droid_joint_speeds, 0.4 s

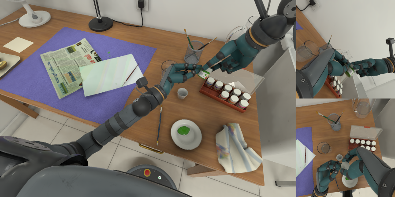R joints 77 32 -53 91 78 -101 96, 476 -58 968, -29 61 -73, 69 -40 -61, 22, tips 14 27 124, 22 63 125, 6 67 125, -10 43 56, -22 42 51. L joints 7 19 -33 114 -21 -11 137, 468 -32 951, 34 -92 20, -94 -34 0, 0, tips 16 -48 122, 25 -52 126, 6 -49 125, -10 -40 63, -21 -40 56. Torso joints 654. Camera 120 22 1281, 50 17 -85, 32 -95 0

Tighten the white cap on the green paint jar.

[0.00, 0.00, 0.00, 0.00, 0.00, 0.00, 0.00, 0.92, 0.000, 0.000, 0.000, 0.000, 0.000, 0.000, 0.000, 0.000, 0.000, 0.000, 0.000, 0.000, 0.000, 0.000, 0.000, 0.00, 0.00, 0.00, 0.00, 0.00, 0.00, 0.00, 1.00, 0.000, 0.000, 0.000, 0.000, 0.000, 0.000, 0.000, 0.000, 0.000, 0.000, 0.000, 0.000, 0.000, 0.000, 0.000, 0.000]
